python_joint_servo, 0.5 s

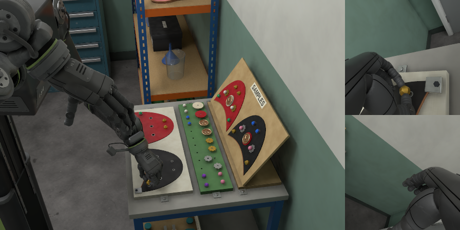R joints 37 122 -8 118 116 -70 21, 365 -390 545, 0 0 -100, 100 0 0, 81, tips 13 -10 103, 18 89 104, 3 90 105, -11 90 102, -24 88 86. L joints 5 13 -48 102 6 -60 11, 380 -31 14, 0 0 -100, -77 63 0, 5, tips 14 -25 91, 15 -49 92, 6 -36 59, -9 -34 53, -18 -33 48. Torso joints 904. Base. Camera 517 -872 923, -5 80 -60, 100 5 -2
right.servo_j([0.650, 2.123, -0.145, 2.055, 2.025, -1.215, 0.358])
right.gripper.move(0.081)
right.move_thumb(0.013, -0.010, 0.103)
right.move_index(0.018, 0.089, 0.104)
right.move_middle(0.003, 0.090, 0.105)
right.move_ring(-0.011, 0.090, 0.102)
right.move_little(-0.024, 0.088, 0.086)
left.servo_j([0.087, 0.224, -0.831, 1.783, 0.097, -1.039, 0.197])
left.gripper.move(0.005)
left.move_thumb(0.014, -0.025, 0.091)
left.move_index(0.015, -0.049, 0.092)
left.move_middle(0.006, -0.036, 0.059)
left.move_ring(-0.009, -0.034, 0.053)
left.move_little(-0.018, -0.033, 0.048)
torso.move(0.904)
base.move(0.000, 0.000, 0.000)

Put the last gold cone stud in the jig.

left.servo_j([0.085, 0.223, -0.831, 1.766, 0.096, -1.021, 0.197])
left.gripper.move(0.002)
left.move_thumb(0.014, -0.027, 0.090)
left.move_index(0.015, -0.047, 0.091)
left.move_middle(0.006, -0.036, 0.060)
left.move_little(-0.017, -0.033, 0.049)
